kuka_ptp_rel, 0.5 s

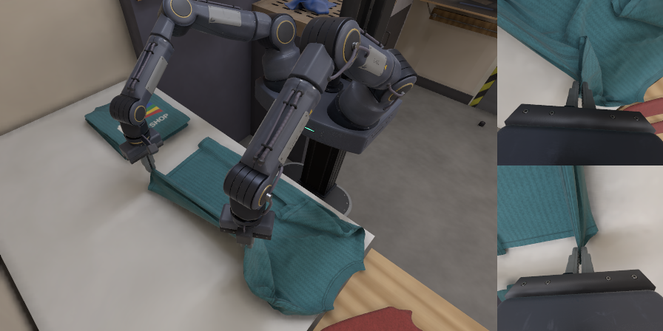R joints 16 65 26 61 -49 64 -70, 622 -232 65, 0 0 -100, 100 0 0, 5. L joints -20 64 -39 63 18 60 25, 618 187 118, 0 -1 -100, -54 84 -1, 6. Torso joints 572. Base. Camera 850 405 756, -48 -45 -75, -68 73 0

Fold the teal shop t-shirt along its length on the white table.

R: GRIP(6.5)
L: PTP_REL {A1 -0.02, A2 0.17, A3 -0.09, A4 -0.19, A5 -0.17, A6 0.13, A7 0.02}
L: GRIP(2.2)
